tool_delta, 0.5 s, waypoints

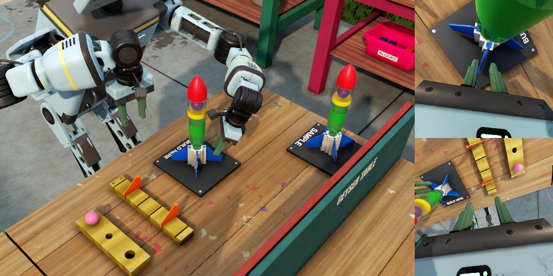R -178 784 961, 0 100 0, -77 0 -63, 44. L 51 1032 1115, -41 91 -3, -5 1 100, 24. Base. Camera 1105, 1 66 75, 100 -2 0

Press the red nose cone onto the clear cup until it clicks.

R500500500 L500500530500500500500
